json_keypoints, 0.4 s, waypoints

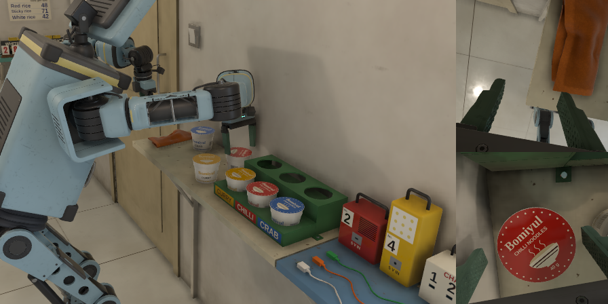R 568 -182 94, 3 -16 -99, -98 -19 0, 106. L 426 269 123, 11 1 -99, 1 -100 0, 60. Base. Camera -281 -1426 692, 50 78 -38, 85 -53 3
{"right": {"points": [564.1, -162.8, 212.7, 629.7, -170.6, 94.2, 505.4, -194.0, 94.5]}, "left": {"points": [413.6, 268.8, 242.5, 426.8, 229.5, 123.0, 426.0, 309.4, 123.3]}, "base": [0.0, 0.0, 0.000]}

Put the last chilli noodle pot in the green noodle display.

{"right": {"points": [562.7, -162.6, 202.3, 625.3, -171.0, 83.8, 506.9, -193.3, 84.1]}, "left": {"points": [414.1, 269.7, 242.4, 427.1, 229.8, 123.1, 426.3, 309.6, 123.0]}, "base": [0.0, 0.1, 0.000]}
